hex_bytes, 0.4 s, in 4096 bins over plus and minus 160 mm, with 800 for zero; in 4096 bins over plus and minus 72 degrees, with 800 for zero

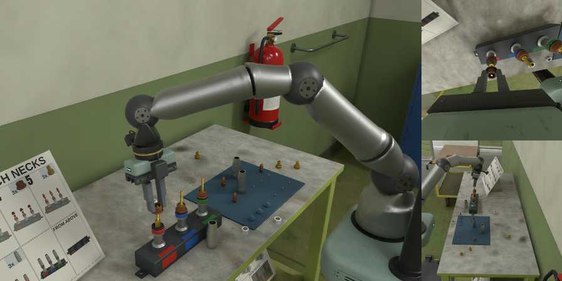R -114 536 796, 12 98 -13, 74 0 67, 20. Base. Camera 1525, 1 42 91, 100 -2 0

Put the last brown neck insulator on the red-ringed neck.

84A7FD99A800800800FF6800800800
